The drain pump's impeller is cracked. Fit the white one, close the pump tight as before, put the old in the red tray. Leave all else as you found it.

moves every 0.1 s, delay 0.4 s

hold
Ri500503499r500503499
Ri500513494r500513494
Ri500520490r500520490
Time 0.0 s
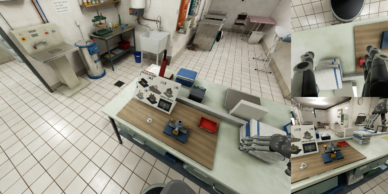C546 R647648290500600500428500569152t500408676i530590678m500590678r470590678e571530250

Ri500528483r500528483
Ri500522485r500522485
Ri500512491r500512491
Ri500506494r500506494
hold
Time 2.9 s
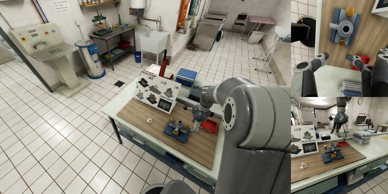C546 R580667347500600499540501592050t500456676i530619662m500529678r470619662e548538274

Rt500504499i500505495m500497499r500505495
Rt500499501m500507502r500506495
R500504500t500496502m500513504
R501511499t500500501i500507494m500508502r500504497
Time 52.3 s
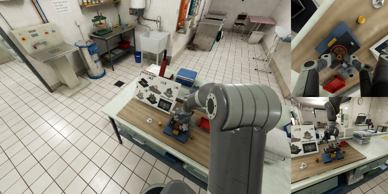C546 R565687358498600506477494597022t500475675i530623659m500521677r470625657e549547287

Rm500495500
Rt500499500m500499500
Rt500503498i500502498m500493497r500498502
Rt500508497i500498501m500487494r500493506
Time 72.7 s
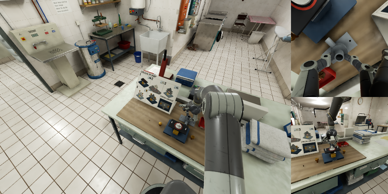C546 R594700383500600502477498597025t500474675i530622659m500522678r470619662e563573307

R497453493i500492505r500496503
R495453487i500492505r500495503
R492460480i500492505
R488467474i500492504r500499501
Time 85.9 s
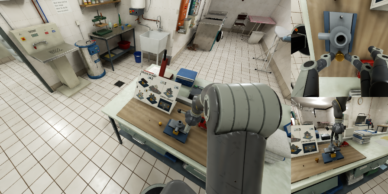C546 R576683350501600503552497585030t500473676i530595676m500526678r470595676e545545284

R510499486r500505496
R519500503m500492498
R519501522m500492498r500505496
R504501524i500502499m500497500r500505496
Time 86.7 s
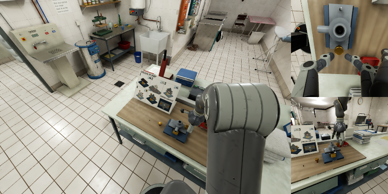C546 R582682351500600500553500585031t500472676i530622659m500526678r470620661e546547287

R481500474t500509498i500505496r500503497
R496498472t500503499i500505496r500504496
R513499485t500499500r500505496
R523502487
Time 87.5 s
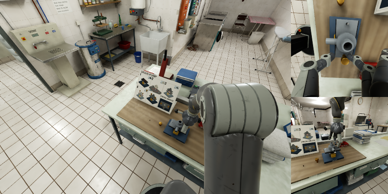C546 R573682348500600501552499586037t500474675i530624658m500534680r470622660e544544283

R488501515m500502501r500505496e490506507
R477499515r500505496
R475500518t500508499
R476500500t500512498
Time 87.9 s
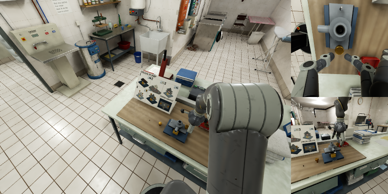C546 R582682351500600500553500585028t500472676i530625657m500524677r470622660e548547287

R481500472t500511498
R496498470
R513499484t500499500
R522502487
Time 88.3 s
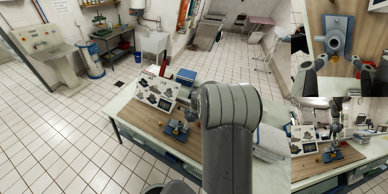C546 R576682356500600499552501585037t500465677i530625657m500525678r470624658e544549289

R523501484m500490498
R523500502m500487497
R520500528m500488497
R505502529t500499500m500498499
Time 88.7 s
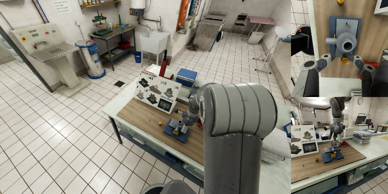C546 R573682348500600501552499586036t500475675i530625657m500534680r470625657e544544283

R488501515m500502501
R477499515
R475500519t500508499e486505504
R476500500t500511498m500501500e485495492
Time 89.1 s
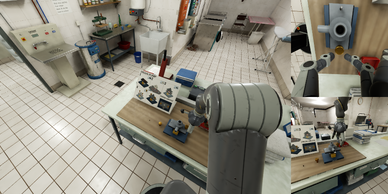C546 R583683352500600499553501585030t500469676i530625657m500523677r470625657e548548287

R481500472t500511498m500501500e489485481
R496498470t500507498
R513499484t500501500
R522502487t500498500
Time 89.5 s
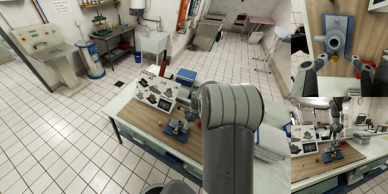C546 R576682357500600499552501585037t500465677i530625657m500525678r470625657e544549289

R523501484t500497501m500490498
R523499502t500497501m500487498
R520499528m500488497
R505502529t500499500m500498499
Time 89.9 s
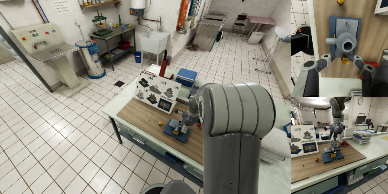C546 R573682348500600501552499586036t500475675i530625657m500534680r470625657e543544283

R488502515m500502500
R478499515
R475500519t500507499
R475501500t500511498
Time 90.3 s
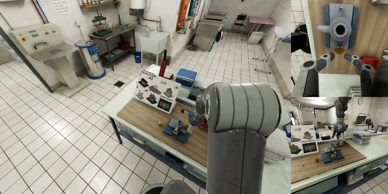C546 R582682351500600500553500585028t500472676i530625657m500524678r470625657e547547287

R480500473t500511498
R496498470
R513499484t500501500
R522502487t500498500
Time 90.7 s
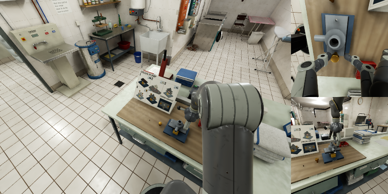C546 R576682356500600499552501585037t500465677i530625657m500525677r470625657e544549289

R522501482m500490498e506497496
R517499492m500488498
R511500511m500489498
R507502514m500497500
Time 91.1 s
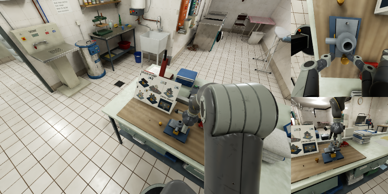C546 R574682347500600501552499585037t500474676i530625657m500534679r470625657e545544282

R504501506m500501500
Rm500503500
Rm500503500
R501500502
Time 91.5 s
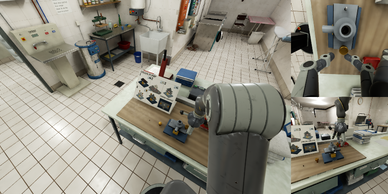C546 R580682347500600500553500585028t500472676i530625657m500524678r470625657e546545285

R506500509
R509500516
R498500515
R484500511t500501500
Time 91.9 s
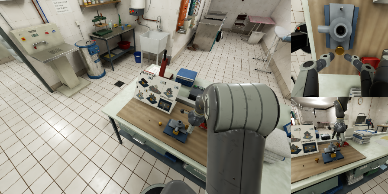C546 R581682348500600500553500585030t500472676i530625657m500526678r470625657e546546285

R476500515
R475501519t500507499
R476501500t500511498
R480501473t500511498
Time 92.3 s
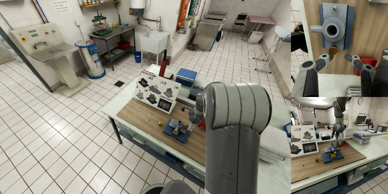C546 R582682353500600499552501585035t500468676i530625657m500526678r470625657e545548288

R495498470t500504499
R512498484t500499500
R522502488t500498500m500493499
R523501484m500489498
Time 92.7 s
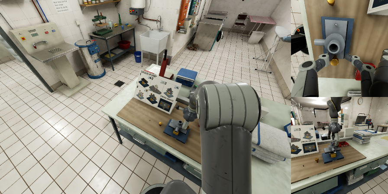C546 R573683354500600499552501585033t500470676i530625657m500526678r470625657e543548286

R523499502m500487498e507506509
R520500528m500488497
R505502529m500498499
R488501515m500502500
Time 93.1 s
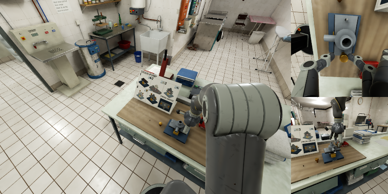C546 R576683345500600500552500585039t500472676i530625657m500535679r470625657e545543282

R478499515m500504501
R476500518t500508499
R476500500t500512498
R480500473t500511498
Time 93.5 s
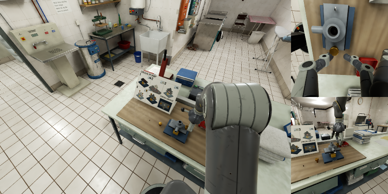C546 R582683351500600498552501585032t500467676i530625657m500522677r470625657e546548287

R496498470
R513499484t500500499
R523502487t500498501m500494499
R523501484t500497501m500490498
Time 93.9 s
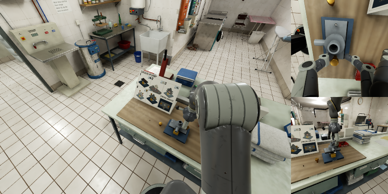C547 R573683354500600499552501585032t500470676i530625657m500526678r470625657e543548286

R522499501m500487498
R518499526m500489497
R504502527m500498500e498513515
R488502514m500502500e490506507
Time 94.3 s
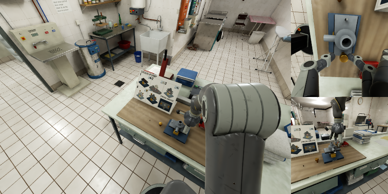C546 R576683345500600500552500585038t500474675i530625657m500535680r470625657e545544282

R478499514m500503501
R477500517t500506498
R480501500t500509498
R483500476t500508498m500501500
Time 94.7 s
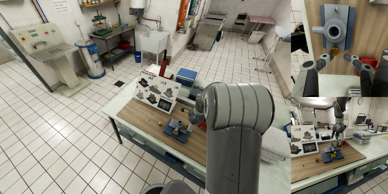C546 R581683352500600499552501585033t500467677i530625657m500523677r470625657e545548288

R497498474t500503499
R514499486t500499500
R522502488m500496499
R522501484m500492499
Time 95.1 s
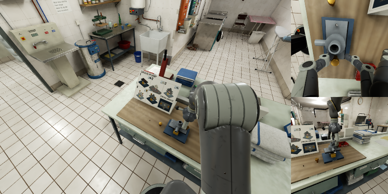C546 R573683354500600499552501585031t500471676i530625657m500525678r470625657e542548287

R521499501m500490498
R518500524m500491498
R503502525m500499499
R487501513m500502500
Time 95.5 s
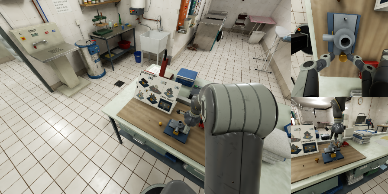C546 R576683346500600500552500585037t500473675i530625657m500533679r470625657e545544282

R478498514
R477500518t500506499e486505504
R479501501t500509499
R482500476t500509499
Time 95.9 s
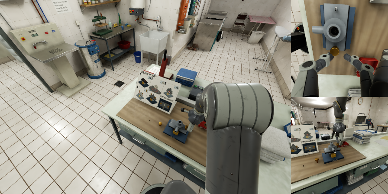C546 R582683351500600499553501585031t500468676i530625657m500523677r470625657e547548287

R497498474t500505499
R514499486t500500499
R522502488t500498500
R522501484m500493499
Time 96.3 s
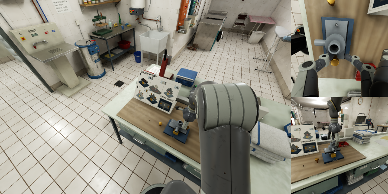C546 R573683354500600499552501585032t500470676i530625657m500526678r470625657e542548287

R521499501m500490499
R518499524m500491499
R504502525m500498499
R487502513m500502500
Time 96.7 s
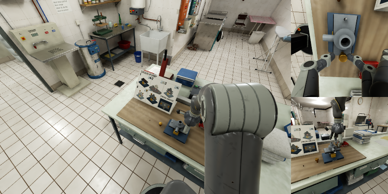C546 R575683347500600500552500585036t500474675i530625657m500533679r470625657e544544283

R478499514
R476500518t500506499
R477500502t500509498
R482500477t500509498e488487484
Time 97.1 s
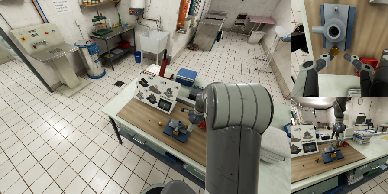C546 R582683351500600499553501585031t500469676i530625657m500523678r470625657e547548287

R497498474t500504499
R513499488t500499500
R519502501m500496499
R517500505m500494499
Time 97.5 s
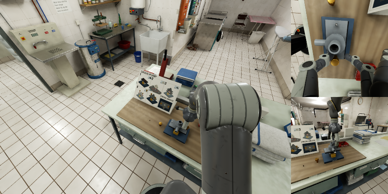C546 R572683352500600499552501585031t500472676i530625657m500526678r470625657e541546285

R507498504m500495499
Rm500499500
hold
hold
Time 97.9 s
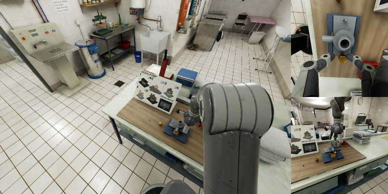C546 R575683349500600500552500585033t500473675i530625657m500529679r470625657e543546284

hold
hold
Rt500504501m500495500
hold
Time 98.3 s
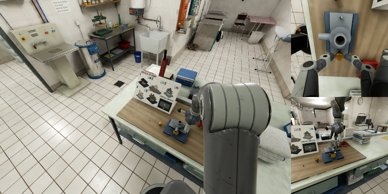C546 R576683351500600500553500585030t500472675i530625657m500525678r470625657e544546286

Rt500504500m500495500
Rm500499500
Rt500509497i500498502m500486495r500498502
Rt500518493i500495505m500473488r500495505
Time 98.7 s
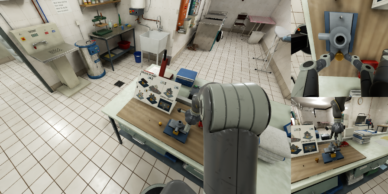C546 R576683351500600500553500585027t500473676i530625657m500524678r470625657e544546286

Rt500525489i500492507m500463481r500492507
R500500500i500492507r500492507
R500500500500510500500i500492506m500464482r500492506
R500499500500528500500i500492506r500491506
R500499500500540500500i500493505r500493505
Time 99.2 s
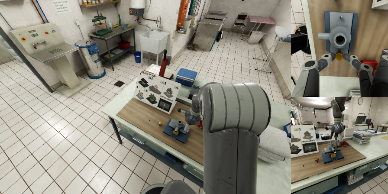C546 R576683351500600500553500585021t500476676i530623659m500521678r470623658e544546286

R500499500500543500500i500493505r500492505
R500499500500533500500r500492505
R500499501500515500500
R500499500500504500500i500500499r500495503
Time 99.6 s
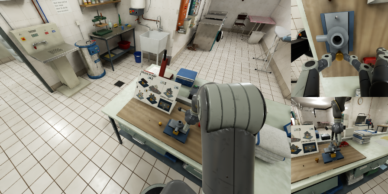C546 R576683351500600500568500573020t500477675i530613667m500520678r470612667e542547287

hold
Ri500501499
Ri500494503
hold
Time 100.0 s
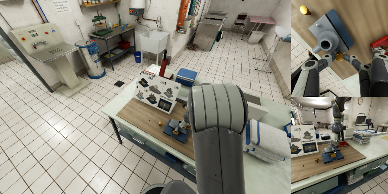C546 R576683351500600500594500535020t500477675i530607671m500520677r470604672e537549288

hold
R500498499i500495502
Ri500495502
hold
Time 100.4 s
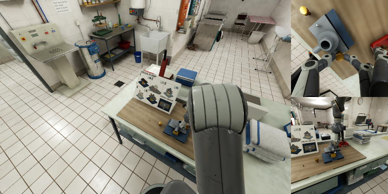C546 R576683351500600500594500535020t500477675i530604672m500520678r470601674e537549288

Ri500497501
Rt500518493m500472488
Rt500506498i500501500m500490497
Rt500499500m500501500
Rt500498500m500502500
Rt500497500m500503500
Rt500496500m500503500
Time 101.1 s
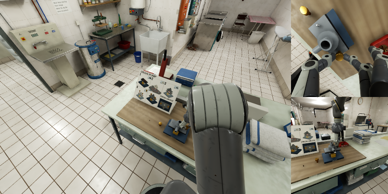C546 R576683351500600500594500535020t500477675i530595676m500520678r470601674e537548287

Rt500494500i500513492m500505500r500512493
Rt500496500i500517490r500514491
Ri500522486r500512492
Ri500516489r500512490
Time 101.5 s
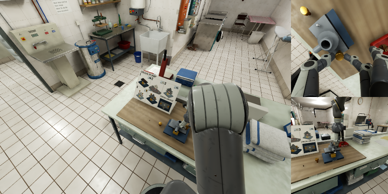C546 R576683351500600500594500535026t500474676i530597675m500524678r470601674e537548287

R500499500i500510492r500512490
R500491500i500505496r500511491
R499482500500499500500i500503497e496493491
R494477502500496500500
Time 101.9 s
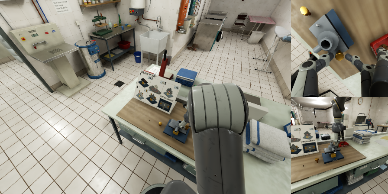C546 R576683351500600500594500534035t500470676i530617664m500528678r470612667e537548287

R487477506500493500500r500503497
R474482512500490499500
R462488516500489499500
R455493519500489500500r500503497
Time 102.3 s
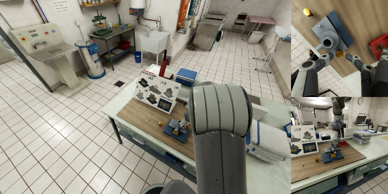C546 R576677351500600500593500536035t500470676i530623658m500528678r470623659e536547285

R455497520500489500500
R457502519500489500500
R459506518501489500500
R463512516501489500500e484512509
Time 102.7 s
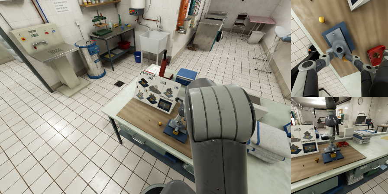C546 R561670358501600501586499551035t500470676i530625657m500528678r470622660e531545281

R469518514501489500500
R475525511501489500500
R481531509501489499500
R486536506501489500500
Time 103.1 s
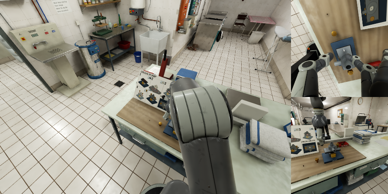C546 R544672365501600501577498563035t500470676i530625657m500528678r470622659e526547283

R491537504501489500500
R496531502501490500500
R499522500501491500500
R500511499501494500500
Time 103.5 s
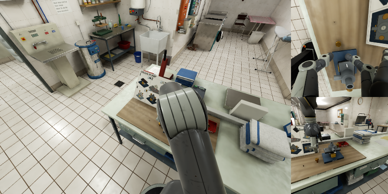C546 R533686370502600502564497577035t500470676i530625657m500528678r470622659e521557291

hold
hold
hold
R501510500
